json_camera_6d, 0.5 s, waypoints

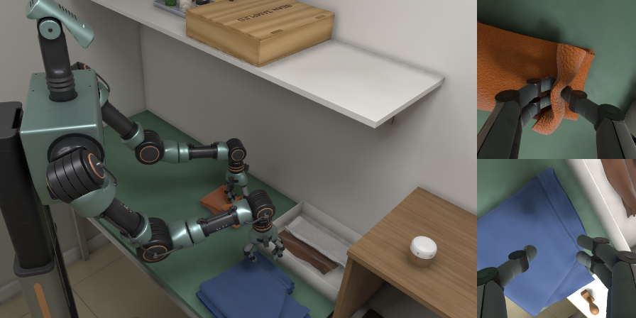R 83 309 1455, 8 75 65, 98 -19 9, 50, tips 0 -34 145, 12 33 147, -12 33 146. L -3 164 1809, 3 84 54, 83 28 -49, 5, tips 0 13 145, 12 -9 147, -12 -10 147. Base. Camera 1243, 4 -81 -58
{"right": {"position": [0.083, 0.309, 1.455], "rotation": [-0.194, -0.630, 0.751, 0.977, -0.190, 0.093], "gripper": 0.050, "thumb": [0.000, -0.034, 0.145], "index": [0.012, 0.033, 0.147], "middle": [-0.012, 0.033, 0.146]}, "left": {"position": [-0.003, 0.164, 1.809], "rotation": [0.563, -0.465, 0.683, 0.826, 0.283, -0.488], "gripper": 0.005, "thumb": [0.000, 0.013, 0.145], "index": [0.012, -0.009, 0.147], "middle": [-0.012, -0.010, 0.147]}, "base": [0.000, 0.000, 0.000]}

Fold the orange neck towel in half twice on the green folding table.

{"right": {"position": [0.083, 0.309, 1.455], "rotation": [-0.194, -0.630, 0.751, 0.977, -0.190, 0.094], "gripper": 0.050, "thumb": [0.000, -0.034, 0.145], "index": [0.012, 0.033, 0.147], "middle": [-0.012, 0.034, 0.146]}, "left": {"position": [0.003, 0.177, 1.809], "rotation": [0.561, -0.466, 0.684, 0.827, 0.281, -0.487], "gripper": 0.000, "thumb": [0.000, -0.006, 0.135], "index": [0.012, 0.008, 0.139], "middle": [-0.012, 0.006, 0.140]}, "base": [0.000, 0.000, 0.000]}
